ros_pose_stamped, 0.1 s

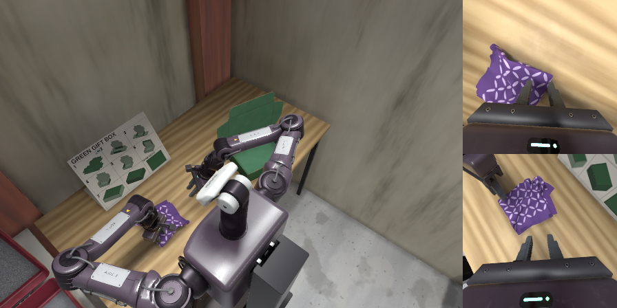R 420 -159 921, 31 45 -84, 86 -51 5, 30. L 398 57 843, -1 -10 -100, -34 93 -9, 32. Base. Camera -177 302 2073, 40 -50 -77, -77 -64 1
right_pose: {position: {x: 0.4197, y: -0.1595, z: 0.9207}, orientation: {x: -0.828, y: -0.482, z: -0.259, w: 0.121}}
right_gripper: {position: 0.0299}
left_pose: {position: {x: 0.3985, y: 0.0567, z: 0.8432}, orientation: {x: 0.174, y: -0.984, z: 0.047, w: 0.013}}
left_gripper: {position: 0.0324}
base: {forward: 0.0000, left: 0.0000, turn_left: 0.000}

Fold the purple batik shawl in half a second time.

right_pose: {position: {x: 0.4194, y: -0.1595, z: 0.9196}, orientation: {x: -0.828, y: -0.483, z: -0.258, w: 0.121}}
left_pose: {position: {x: 0.3969, y: 0.0544, z: 0.8369}, orientation: {x: 0.114, y: -0.993, z: 0.029, w: 0.009}}
